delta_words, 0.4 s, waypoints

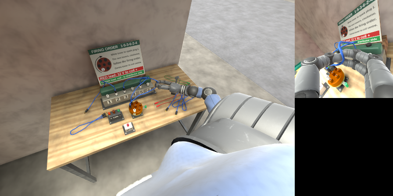R 60 665 690, -92 10 38, 37 53 76, 0, tips 0 -13 159, 15 5 160, -15 8 160. Base. Head -38 50. Camera 900, 0 77 64, 100 0 0

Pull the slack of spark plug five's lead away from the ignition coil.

R left 24 up 44 near 9 tipnear 2 cw 3 tipleft 5t500506497i500496498m500495498 B500500499 E501500
